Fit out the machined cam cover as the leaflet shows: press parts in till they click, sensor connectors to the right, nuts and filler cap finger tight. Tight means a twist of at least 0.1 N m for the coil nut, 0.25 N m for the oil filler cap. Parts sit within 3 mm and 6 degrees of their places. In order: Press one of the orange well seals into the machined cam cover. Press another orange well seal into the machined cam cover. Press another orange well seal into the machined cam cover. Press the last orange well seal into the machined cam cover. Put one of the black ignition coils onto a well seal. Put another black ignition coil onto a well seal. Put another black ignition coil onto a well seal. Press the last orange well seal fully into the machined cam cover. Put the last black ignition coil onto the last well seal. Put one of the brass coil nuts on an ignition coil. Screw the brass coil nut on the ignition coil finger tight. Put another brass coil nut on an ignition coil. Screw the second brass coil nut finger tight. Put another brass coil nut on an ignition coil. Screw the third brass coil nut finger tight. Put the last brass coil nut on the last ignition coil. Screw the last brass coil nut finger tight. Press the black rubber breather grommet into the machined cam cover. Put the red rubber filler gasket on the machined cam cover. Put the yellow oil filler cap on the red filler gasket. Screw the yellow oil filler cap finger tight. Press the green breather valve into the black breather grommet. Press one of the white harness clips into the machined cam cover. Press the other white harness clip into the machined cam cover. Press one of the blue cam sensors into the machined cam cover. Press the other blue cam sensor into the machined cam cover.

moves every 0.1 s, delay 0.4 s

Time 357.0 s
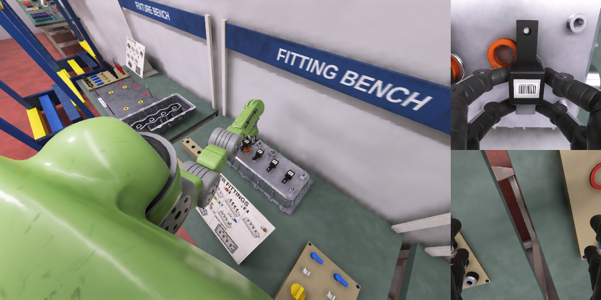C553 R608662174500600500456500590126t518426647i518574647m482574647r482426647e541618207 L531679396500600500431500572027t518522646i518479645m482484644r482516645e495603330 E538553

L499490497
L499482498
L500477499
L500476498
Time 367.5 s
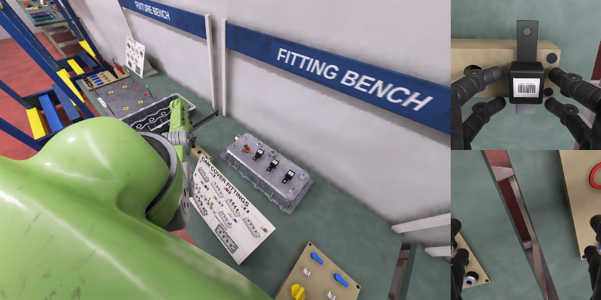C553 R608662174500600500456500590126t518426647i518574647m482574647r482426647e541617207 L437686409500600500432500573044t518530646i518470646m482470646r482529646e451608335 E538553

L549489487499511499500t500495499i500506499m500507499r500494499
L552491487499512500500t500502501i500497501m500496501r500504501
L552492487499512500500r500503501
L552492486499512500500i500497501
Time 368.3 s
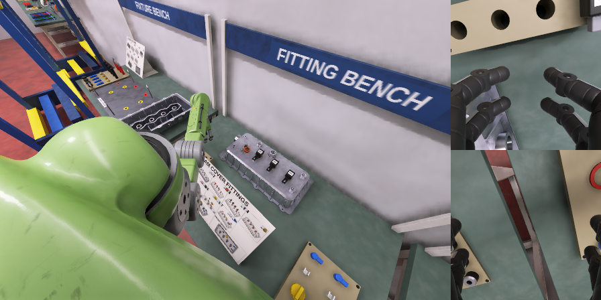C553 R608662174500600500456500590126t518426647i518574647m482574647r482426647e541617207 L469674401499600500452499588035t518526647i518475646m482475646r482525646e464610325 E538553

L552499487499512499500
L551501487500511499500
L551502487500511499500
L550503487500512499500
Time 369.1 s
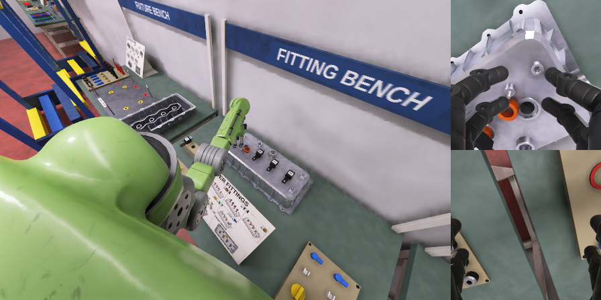C553 R608662174500600500456500590126t518426647i518574647m482574647r482426647e541617207 L515673390499600500487500599036t518526647i518474646m482474646r482526646e483610319 E538553

hold
hold
L498499499500500500500
L499500499501500500500t500499500i500501500m500501500r500499500
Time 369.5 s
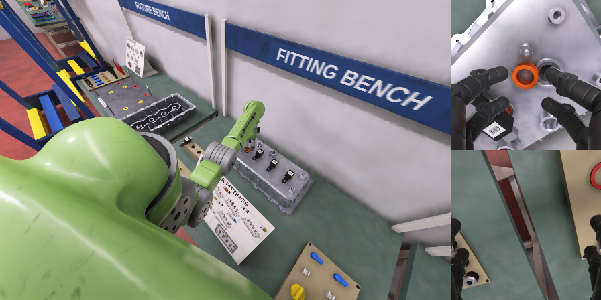C553 R608662174500600500456500590126t518426647i518574647m482574647r482426647e540617207 L529674386500600500498500600036t518526647i518474646m482474646r482526646e490609319 E538553

L498506498506498499500
L497512497511497498500
L497515496511497497500
L498515497509497498500
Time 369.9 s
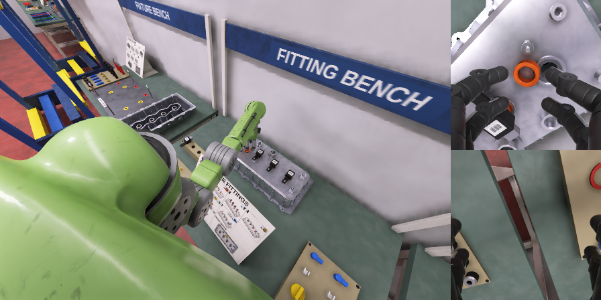C553 R608662174500600500456500590126t518426647i518574647m482574647r482426647e541617207 L530674386500600500498500600036t518526647i518474646m482474646r482526646e491609319 E538553

L499514499505498499500
L499511501
L499506501
L500502500
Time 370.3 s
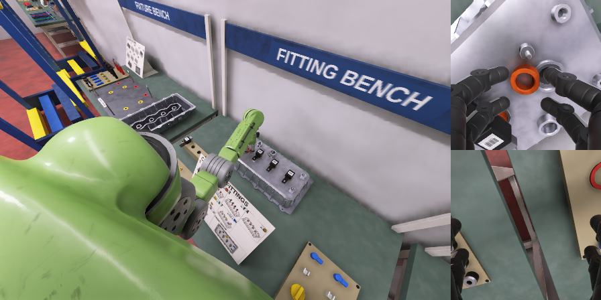C553 R608662174500600500456500590126t518426647i518574647m482574647r482426647e541617207 L529679385503599514494486599034t518525647i518475646m482475646r482525646e488616311 E538553

hold
Lt500497500i500502500m500502500r500498500
Lt500495500i500508500m500508500r500492500
Lt500495500i500509500m500510500r500491500
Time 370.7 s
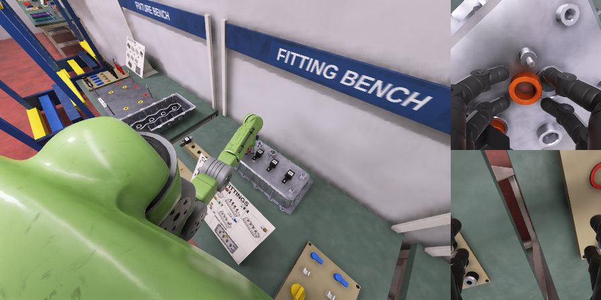C553 R608662174500600500456500590126t518426647i518574647m482574647r482426647e541617207 L529683386503599516493484598034t518525647i518475646m482475646r482525646e487619309 E538553

Lt500495500i500504500m500505500r500495500
Lt500495500i500504500m500504500r500496500
Lt500497499i500504499m500504499r500496499
Lt500491496i500514494m500514494r500486494
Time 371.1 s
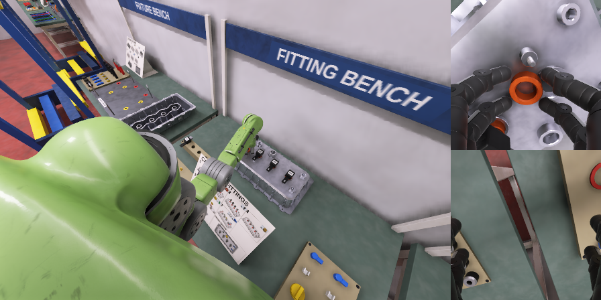C553 R608662174500600500456500590126t518426647i518574647m482574647r482426647e541617207 L529683386503599517493484598026t518522647i518479646m482479647r482521646e487619309 E538553

Lt500484492i500524488m500524488r500476488
L499498499t500484493i500524489m500523489r500475488
L499493499i500523489r500476488
L499487500t499485493i500525488m500520490r500475488
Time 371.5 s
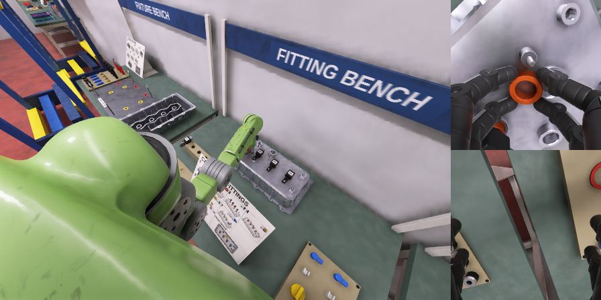C553 R608662174500600500456500590126t518426647i518574647m482574647r482426647e541617207 L529683386503599516493484598017t518517646i518484646m482484646r482516646e487619309 E538553

L499485501500497499500i500524488m500517491r500479489
L499486503498493499500t498487494i500522490m500514493r500481491
L500490505497488499500t498488494i500520490m500513494r500482491
L499495506496485499500t498488495i500520491m500512495r500483492
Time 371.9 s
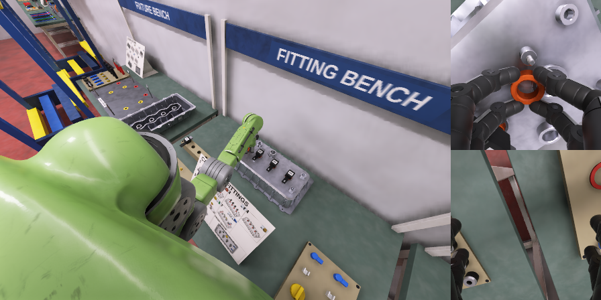C553 R608662174500600500456500590126t518426647i518574647m482574647r482426647e541617207 L529682386503599517493484598011t520514645i518486645m482491644r482511644e487619309 E538553

L499498507495484499500t498489495i500519492m501511495
L499498507496483499500m501511495r501484492
L499498506496483499500i501518492m501510495
L499498506496484499500i501518492m501510495r501485493
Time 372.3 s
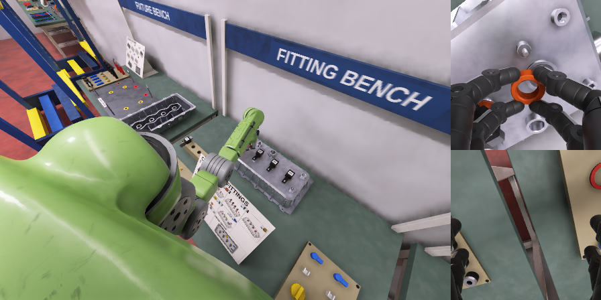C553 R608662174500600500456500590126t518426647i518574647m482574647r482426647e541617207 L529677387502599514479487597011t520514645i518487644m482491644r482511645e488616312 E538553

L499498507496484499500t498490495i501518492m501510495r501485493
L499498507496484500500i501518492m501510495r501485493
L499498506496484500500i501518492m501509495r501485493
L499499506497485500500i501518492m501510495r501485493
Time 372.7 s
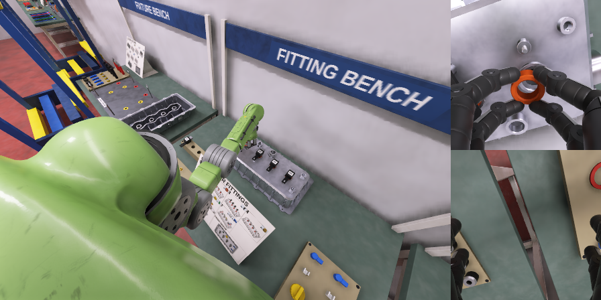C553 R608662174500600500456500590126t518426647i518574647m482574647r482426647e541617207 L529676390501600507455494589011t520514645i518486645m482491644r482511645e490611318 E538553

L499499503498491500500t497488495i501519491m501511495r501484492
Li501521490m501512494r501483491
Li502521490m502512494r502482491
Li502521491m502512495r502483492
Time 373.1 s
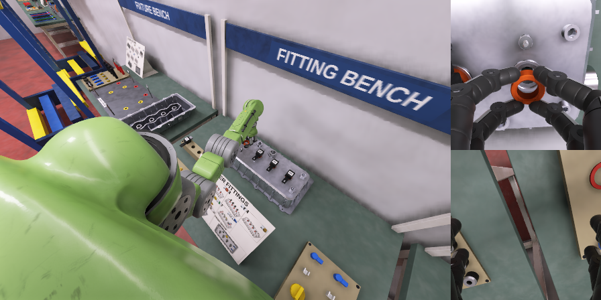C553 R608662174500600500456500590126t518426647i518574647m482574647r482426647e541617207 L529676393500600501435499576011t520514645i518486645m482491644r482511645e492605324 E538553

Li502520491m502512495r502483492
Li502520491m502512495r502483492
L499500500i502520491m502511495r502483492
Li502520491m502511495r502484492
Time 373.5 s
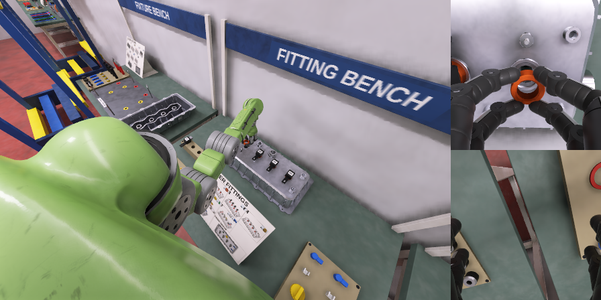C553 R608662174500600500456500590126t518426647i518574647m482574647r482426647e541617207 L529676394500600500431500572011t520514645i518487645m482491644r482511644e493603326 E538553

Li502519491m502510495r502484492
Li502519492m502510496r502484493
Lt497489495i502519492m502510496r502484493
Li502519492m502510496r502484493
L500504499i502519492m503510496r502485493
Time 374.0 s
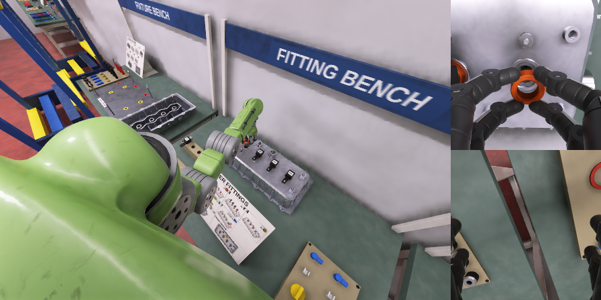C553 R608662174500600500456500590126t518426647i518574647m482574647r482426647e541617207 L529676394500600500431500572011t520514645i518487645m482491644r482511644e493603326 E538553

L502512499i503518492m503510496r503485493
L503516499i503518492m503509496r503486493
L501515500i503518492m503509496r503486493
L499510500t499495498i501509496m501505498r501493497
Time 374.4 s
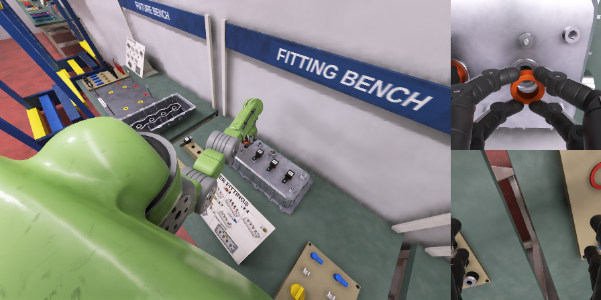C553 R608662174500600500456500590126t518426647i518574647m482574647r482426647e541617207 L529676394500600500431500572012t520514645i518486645m482491644r482511645e493603326 E538553

Lt500501500i500501500m500501500r500499500
Li500499500m500499500r500501500
Lt499502500i500499500m500498500r500502500
Lt499501500i500499500m500497500r500502500
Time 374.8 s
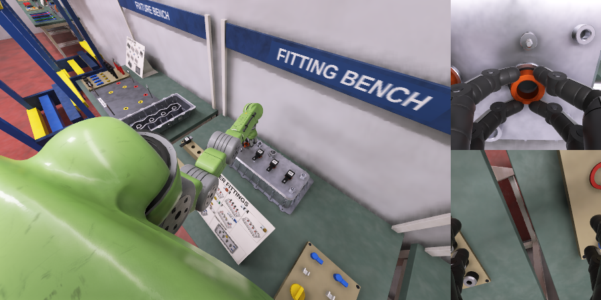C553 R608662174500600500456500590126t518426647i518574647m482574647r482426647e540617207 L530683394500600499431500572012t520514645i518486645m482491644r482511645e494605327 E538553

Lt499502500i500498500m500497500r500503500
Lt499506500i500494500m500490501r500509501
Lt499508501i500493501m500487502r500511501
Lm500490502
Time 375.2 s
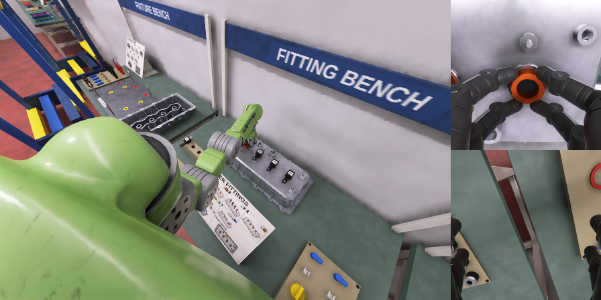C553 R608662174500600500456500590126t518426647i518574647m482574647r482426647e541617207 L530684394500600500431500572017t520517645i518484645m482489645r482513645e494605328 E538553

Lt499501501i500498501m500496501r500504501
L499497498r500500501
L498493499r500499500
L498491499r500499500
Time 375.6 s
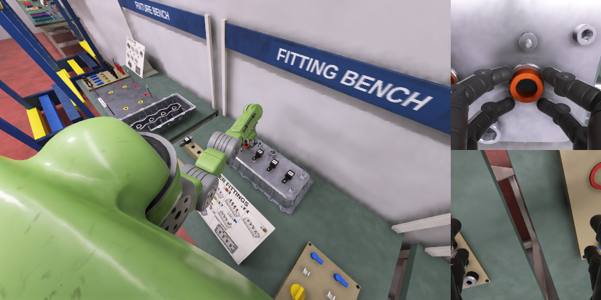C553 R608662174500600500456500590126t518426647i518574647m482574647r482426647e541617207 L530684394500600500431500572030t519524646i518478646m482478646r482522646e494605327 E538553

L498491499
L498493499
hold
L499498499
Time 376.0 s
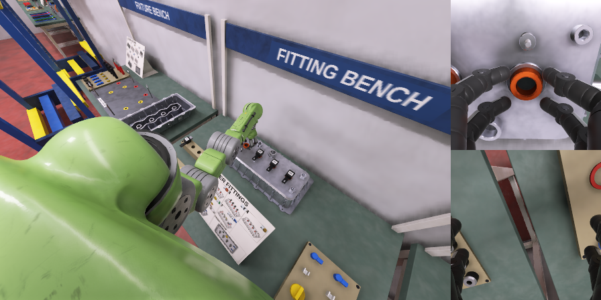C553 R608662174500600500456500590126t518426647i518574647m482574647r482426647e541617207 L529682394500600500431500572031t518524647i518476647m482476647r482524647e494605327 E538553

Lt500497500i500503500m500503500r500497500
Lt500495500i500505500m500505500r500495500
Lt500495500i500505500m500505500r500495500
Lt500495500i500505500m500505500r500495500
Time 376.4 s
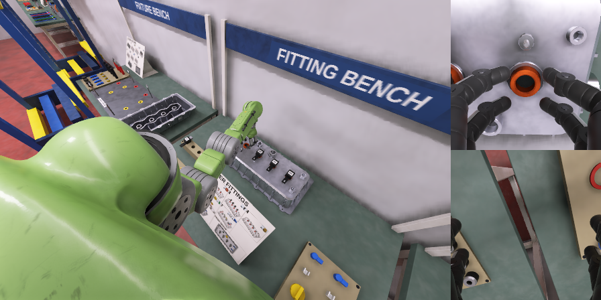C553 R608662174500600500456500590126t518426647i518574647m482574647r482426647e541617207 L529680394500600500431500572031t518524647i518477647m482476647r482524647e493605327 E538553

Lt500495500i500505500m500505500r500495500
Lt500495500i500505500m500505500r500495500
Lt500495500i500505500m500505500r500495500
Lt500495500i500505500m500505500r500495500
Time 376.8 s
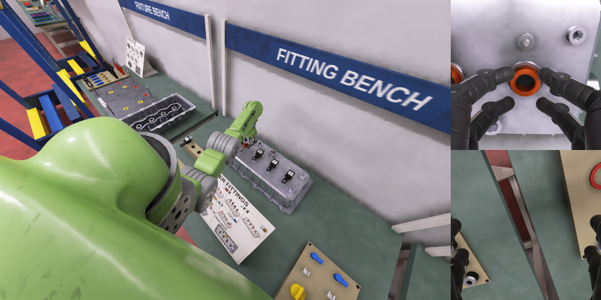C553 R608662174500600500456500590126t518426647i518574647m482574647r482426647e541617207 L529680394500600500431500572021t518519647i518481647m482481647r482519647e493604327 E538553

Lt500495500i500505500m500505500r500495500
Lt500495500i500505500m500505500r500495500
Lt500495500i500506500m500505500r500495500
Lt500496500i500506500m500505500r500495500
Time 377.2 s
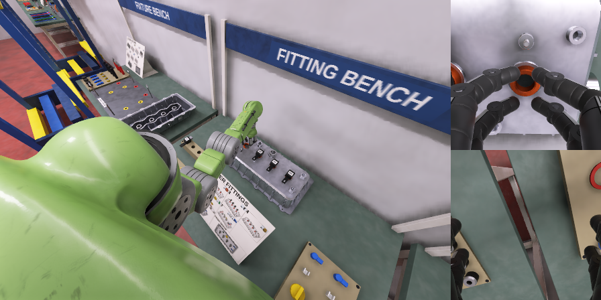C553 R608662174500600500456500590126t518426647i518574647m482574647r482426647e541617207 L529680394500600500431500572009t518512647i518487647m482486647r482513647e493604327 E538553

Lt500497499i500505498m500505498r500495498
Lt500489495i500515492m500515493r500485493
Lt500481490i500526485m500525486r500475486
Lt500477486i500532479m500531480r500469480
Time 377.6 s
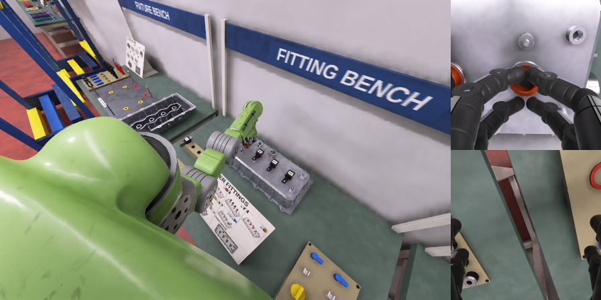C553 R608662174500600500456500590126t518426647i518574647m482574647r482426647e541617207 L529680394500600500431500572000t518506647i518492647m482492647r482508647e493604327 E538553

Lt500478487
L500500499
L500503499
L499506499
L499508499
L499508499i500531480
L499508498
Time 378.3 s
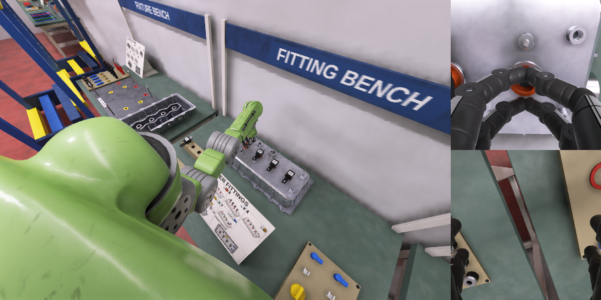C553 R608662174500600500456500590126t518426647i518574647m482574647r482426647e541617207 L529680394500600500431500572000t518504646i518494646m482495646r482505646e493604327 E538553

hold
hold
L499506499
L497503499t500480488i500531481m500529481r500471481
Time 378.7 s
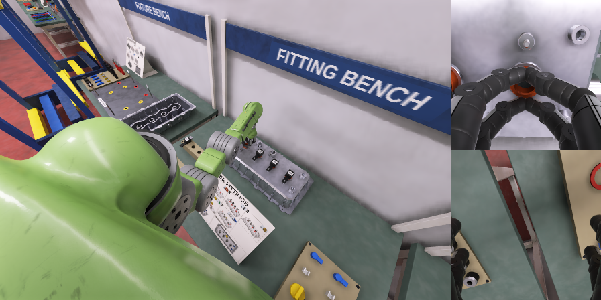C553 R608662175500600500456500590126t518426647i518574647m482574647r482426647e541617208 L529681395500600500431500572000t518504646i518494646m482495646r482505646e494605328 E538553

Re500499500 L489498500t500489493i500519489m500518489r500482489e493507496
L478492501t500509499i500496498m500495498r500505498
L464487504t500518501i500479501m500479501r500522501
L452487506t500518501i500477501m500477501r500523501
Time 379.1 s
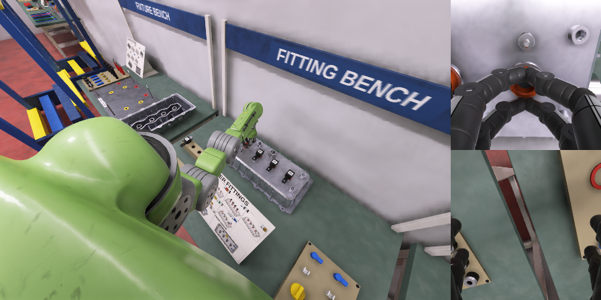C553 R608662175500600500456500590126t518426647i518574647m482574647r482426647e541617208 L529681395500600500431500572000t518504646i518494646m482495646r482505646e494605328 E538553

L447491506t500516501m500482502r500518502
L446495506t500509500
L446496507
L447496508
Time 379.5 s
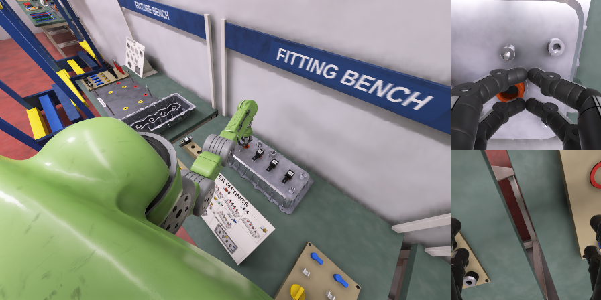C553 R608662174500600500456500590126t518426647i518574647m482574647r482426647e540617207 L520678395500600500431500572006t518512645i518490645m482490645r482510645e488607325 E538553

L447497508
L446498507
L446499507
L445500507
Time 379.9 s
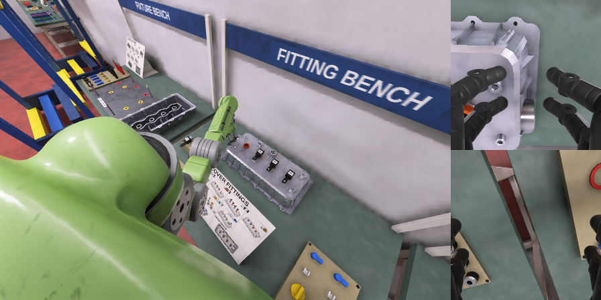C553 R608662174500600500456500590126t518426647i518574647m482574647r482426647e541617207 L497676399501600500431500572040t518528647i518472646m482472647r482528647e477609325 E538553

L446502507
L447503507
L448505507
L450505506
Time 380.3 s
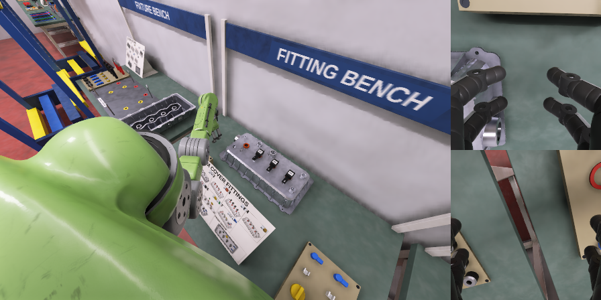C553 R608662174500600500456500590126t518426647i518574647m482574647r482426647e541617207 L473675403501600500431501572041t518529647i518472646m482472647r482528647e467609327 E538553

L460503504
L473502503
L487501501
L497499499
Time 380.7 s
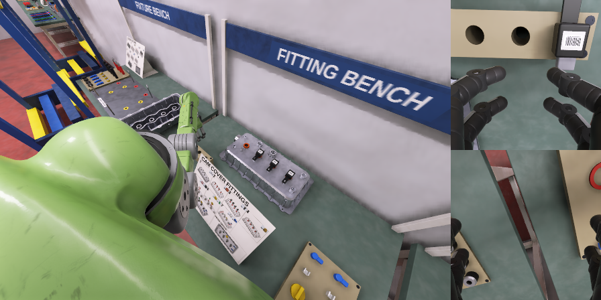C553 R608662174500600500456500590126t518426647i518574647m482574647r482426647e541617207 L450677407501600499431501572041t518529647i518472646m482472647r482528647e457607331 E538553

hold
hold
L500499499
hold
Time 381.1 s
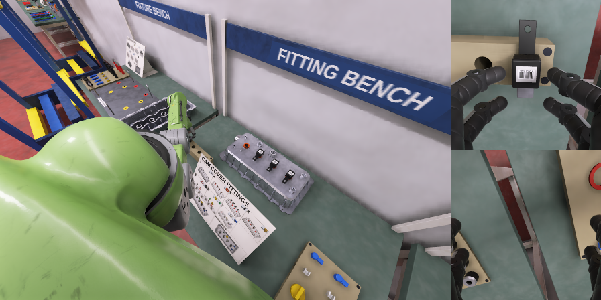C553 R608662174500600500456500590126t518426647i518574647m482574647r482426647e541617207 L437678409501600499431501572041t518529647i518472646m482472647r482528647e451606334 E538553

L500504499
L501512499500501500500
L501516499
L501515499
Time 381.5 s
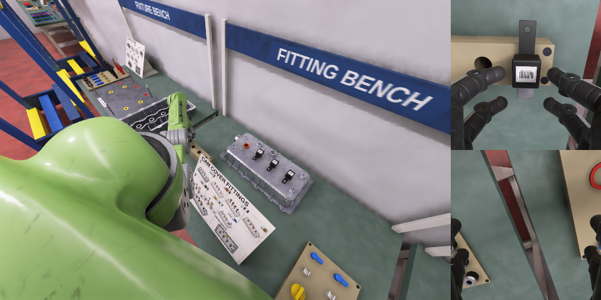C553 R608662174500600500456500590126t518426647i518574647m482574647r482426647e541617207 L437678409500600500431500572041t518529647i518472646m482472647r482528647e451606334 E538553

L500510499
hold
hold
hold
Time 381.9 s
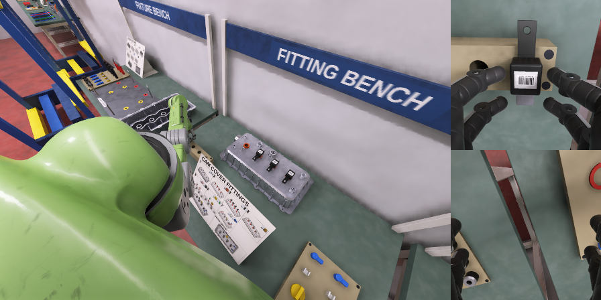C553 R608662174500600500456500590126t518426647i518574647m482574647r482426647e541617207 L437683409500600499432501573041t518529647i518472646m482472647r482528647e451607335 E538553

Lt500495500i500505500m500506500r500494500
Lt500489500i500511500m500511500r500489500
Lt500488500i500511500m500512500r500488500
Lt500499499i500502499m500503499r500497499
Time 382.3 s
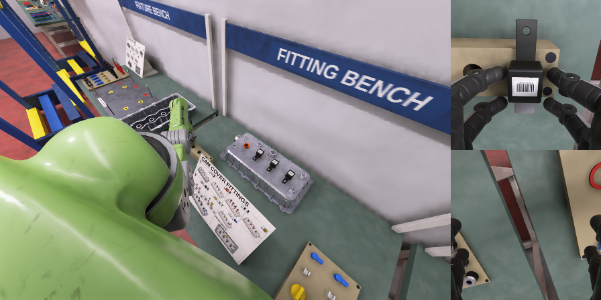C553 R608662174500600500456500590126t518426647i518574647m482574647r482426647e541617207 L437686410500600500432500573041t518529647i518472646m482472647r482528647e451608335 E538553

Lt500491495i500516493m500513494r500487494
Lt500481491i500530486m500525487r500476487
Lt500475489i500535483m500529484r500470484
Lm500528486r500472485
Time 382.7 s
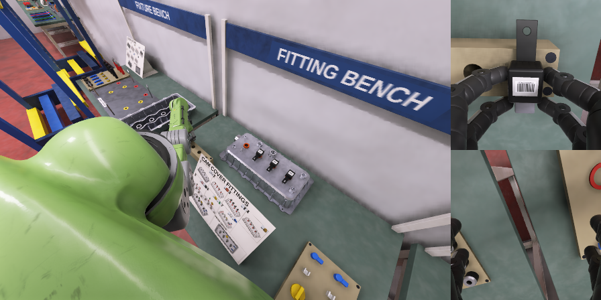C553 R608662174500600500456500590126t518426647i518574647m482574647r482426647e541617207 L437686410500600500432500573030t518522647i518476647m482481647r482519647e451608335 E538553

L500495499i500533484
L500489499m500527487r500473486
L500481499
L501472498
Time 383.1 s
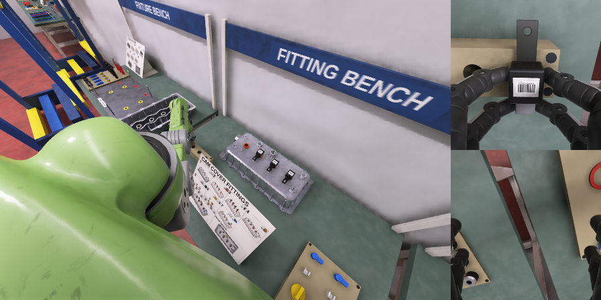C553 R608662174500600500456500590126t518426647i518574647m482574647r482426647e541617207 L437686409500600500432500573028t518522646i518478645m482484644r482516644e451608335 E538553

L501466498
L501463499
L500466499
L500474499
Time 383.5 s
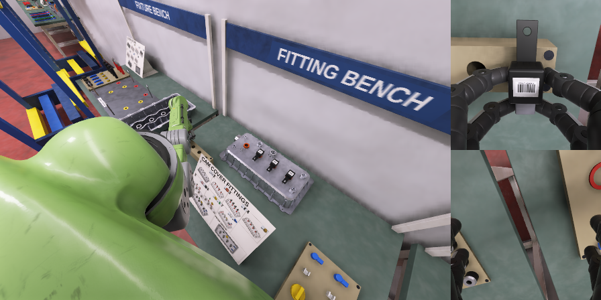C553 R608662174500600500456500590126t518426647i518574647m482574647r482426647e541617207 L437682409500600500432500573027t518522646i518478645m482484644r482516644e451607334 E538553

L500483499
hold
L500497498
hold
